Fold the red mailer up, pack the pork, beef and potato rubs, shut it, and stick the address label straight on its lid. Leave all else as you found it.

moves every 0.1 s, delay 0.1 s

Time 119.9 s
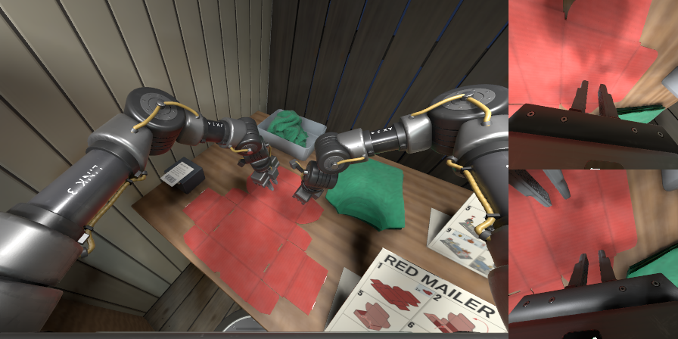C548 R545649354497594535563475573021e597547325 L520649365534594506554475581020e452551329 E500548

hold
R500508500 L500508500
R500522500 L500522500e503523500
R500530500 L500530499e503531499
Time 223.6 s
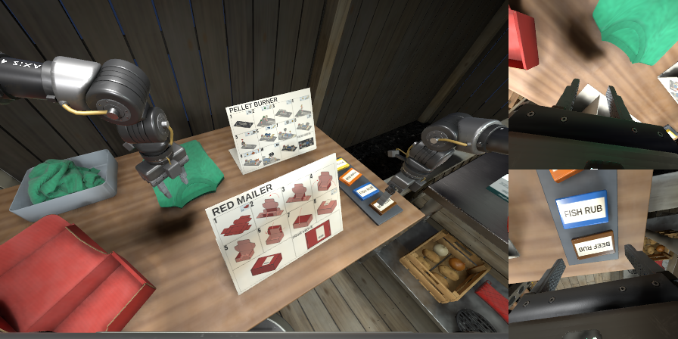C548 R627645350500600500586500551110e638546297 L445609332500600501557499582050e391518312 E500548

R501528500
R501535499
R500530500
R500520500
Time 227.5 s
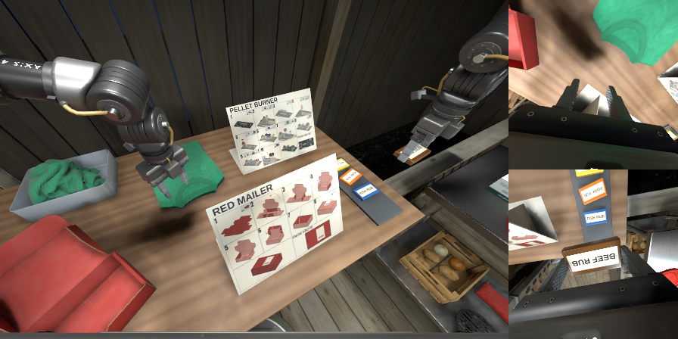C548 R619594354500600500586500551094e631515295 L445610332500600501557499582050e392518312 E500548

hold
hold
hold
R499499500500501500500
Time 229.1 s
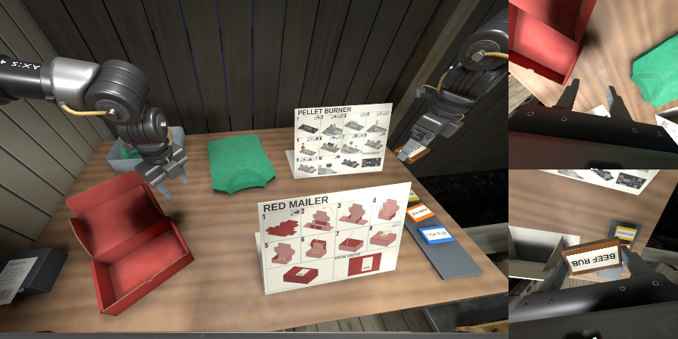C548 R618594354500600500586500551094e633515291 L445610332500600501557499582050e394518315 E500548

L499500499 B500500581
B500500583
B500500580
B500500580
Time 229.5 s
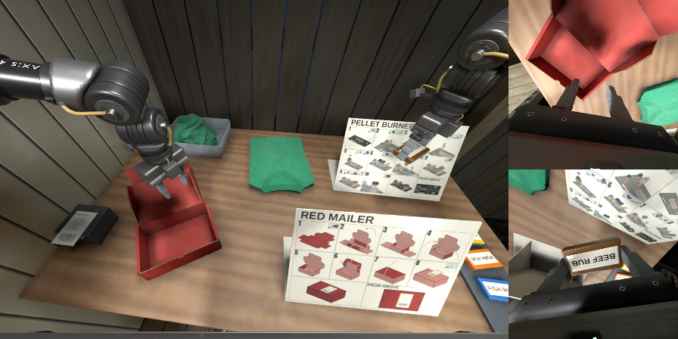C548 R618594355500600500586500551094e633515291 L445610332500600501557499582050e394518315 E500548

B500500577
B500500573
B500500567
B500500562
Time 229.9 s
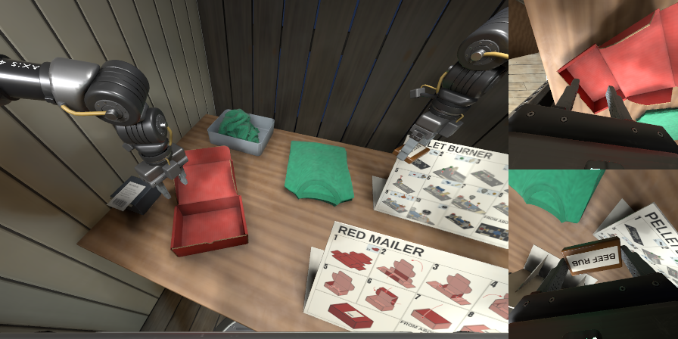C548 R618594355500600500586500551094e632515292 L445610332500600501557499582050e393518314 E500548

B500500557
R501500499 B500500548
L501500500 B500500539
R502500499 B500500532
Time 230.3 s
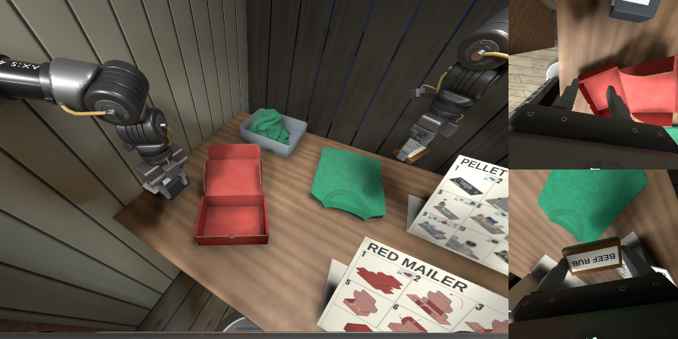C548 R618594355500600500586500551094e631515295 L445610332501600501557499582050e391518312 E500548

L502499500 B500500523
B500500513
R502500498 L502499500
hold
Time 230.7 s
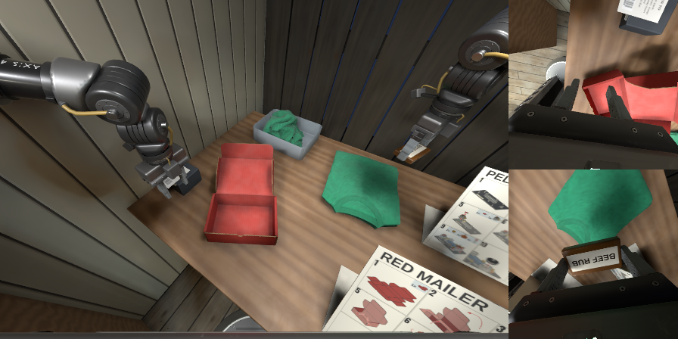C548 R618594354500600500586500551094e631515295 L445610332500600501557499582050e392518312 E500548

R501500499
hold
hold
R475502497500495500500e494492502
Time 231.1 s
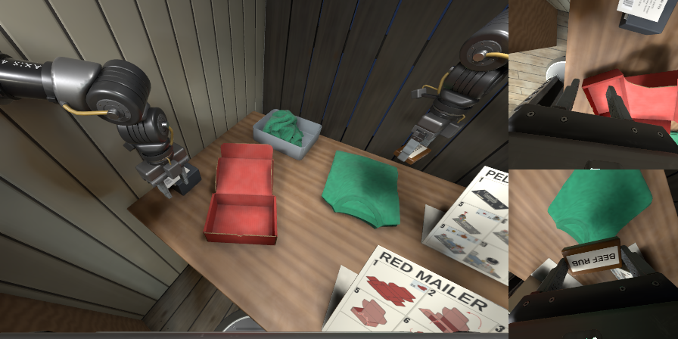C548 R618594354500600500586500551094e631515295 L445610332500600501557499582050e391518312 E500548

R450506493500490500500e489490506
R436507490500487500500e484492511
R434507490500487500500
R435507491500488500500
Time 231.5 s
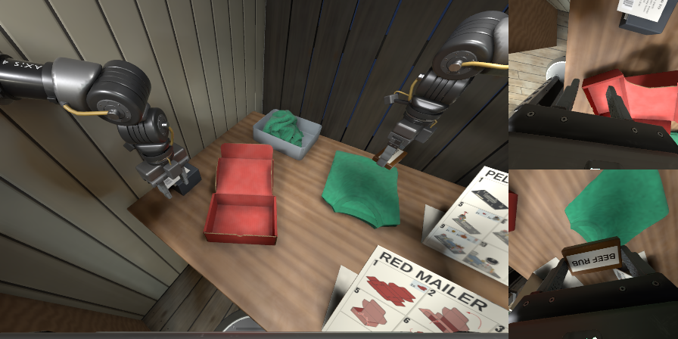C548 R599597351500600500578500563094e627512298 L445610332500600501557499582050e391518312 E500548

R437508492500488501500
R436508491500487501500e469497522
R436508491500487501500e464497523
R436507491500487500500e460498523
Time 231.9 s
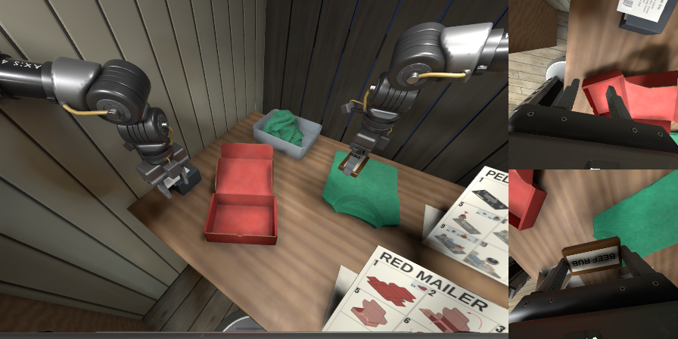C548 R569601347500600500564500577094e612511308 L445610332500600501557499582050e391518312 E500548

R436508491500487500500e458501523
R436509491500487500500e454502522
R435511491500487501500e450504521
R438517491500488501500e449507519
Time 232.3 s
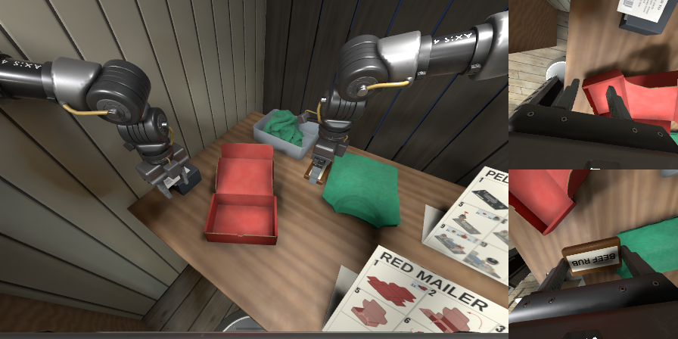C548 R542605344500600500548500588094e593512318 L445610332500600501557499582050e392518312 E500548

R441521492500488500500e451517519
R441525492500488500500
R440527491500488500500
R440527492500488501500
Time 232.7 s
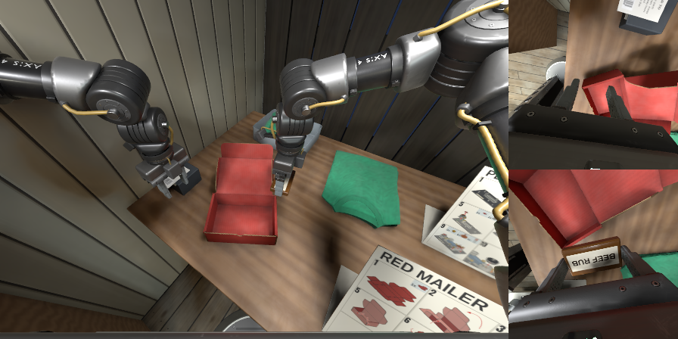C548 R520613340501600500534500594094e577517323 L445609332500600501557499582050e391518312 E500548

R443525492500489501500
R442526491500489500500e441520500
R441527491501488500500e438520495
R442527492501488500500e441521491
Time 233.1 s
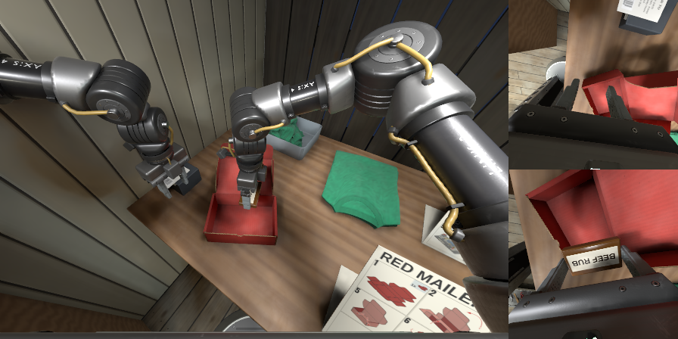C548 R495625337501600499518501598094e552527326 L445610332500600501557499582050e391518312 E500548

R448529493500489500500e448525489
R465540495500493501500e462533492
R482552498501497501500e479547497
R495559501e491556500
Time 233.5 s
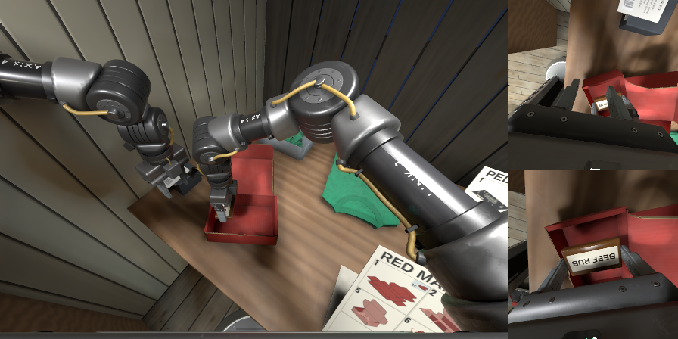C548 R476643334501600500505500600094e529544322 L445610332500600501557499582050e392518312 E500548

R501557501e497554498
R503543501500500500500e500541497
R502525501e499526498
R501513500e501512498
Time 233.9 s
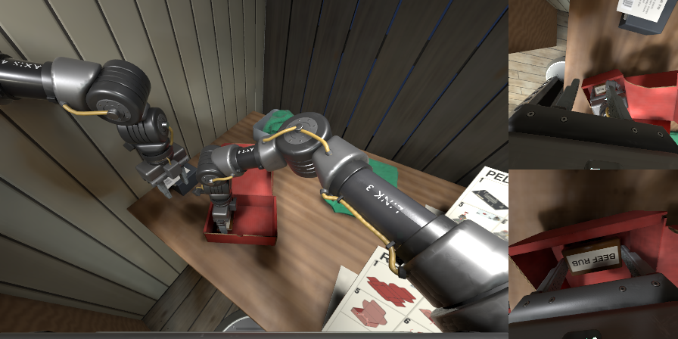C548 R476661334500600500504500600094e527561320 L445610332500600501557499582050e391518312 E500548

R501507499
hold
hold
hold
